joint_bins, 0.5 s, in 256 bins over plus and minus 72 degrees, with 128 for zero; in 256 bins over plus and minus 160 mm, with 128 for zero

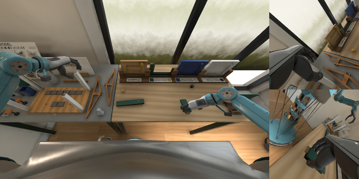R joints 2 61 -17 97 96 -68 -95, 338 -351 61, 14 1 -99, -8 100 0, 32, tips 15 23 124, 23 69 125, 6 70 125. L joints 16 57 -2 116 62 -64 2, 482 340 262, 19 -8 -98, -90 37 -21, 48, tips 15 -15 124, 24 -79 125, 6 -78 125. Torso joints 388. Base. Head 0 56. Camera 114 0 632, 56 0 -83, 0 -100 0

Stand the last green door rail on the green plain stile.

158 121 108 129 103 108 133 45 128 128 128 128 128 128 128 128 128 128 128 128 128 128 128 128 128 128 128 128 128 128 128 128 128 128 128 128 128 128 128 128
